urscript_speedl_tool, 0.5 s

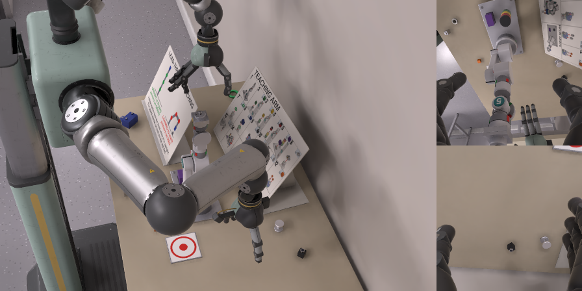R 109 1231 891, 0 100 1, -42 -1 91, 126, tips 0 -74 144, 23 72 147, 0 72 146, -23 72 147. L -5 1048 1276, -1 98 -19, 100 0 -4, 100, tips 0 61 145, 23 -103 129, 0 -57 146, -23 -100 131. Base. Camera 1432, 2 71 71, 100 -3 0

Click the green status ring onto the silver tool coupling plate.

speedl(in_tool([0.000, 0.000, 0.000, 0.00, 0.00, 0.00]), a=5) # right
rq_move(1) # right
set_thumb([0.000, 0.000, 0.000]) # right
set_index([0.000, 0.000, 0.000]) # right
set_middle([0.000, 0.000, 0.000]) # right
set_ring([0.000, 0.000, 0.000]) # right
speedl(in_tool([0.274, 0.017, 0.088, 0.12, 0.10, 0.78]), a=5) # left
rq_move(118) # left
set_thumb([0.000, -0.020, 0.000]) # left
set_index([0.000, 0.000, 0.000]) # left
set_middle([0.000, 0.034, -0.023]) # left
set_ring([0.000, 0.000, 0.000]) # left
set_base([0.000, 0.000, 0.000])
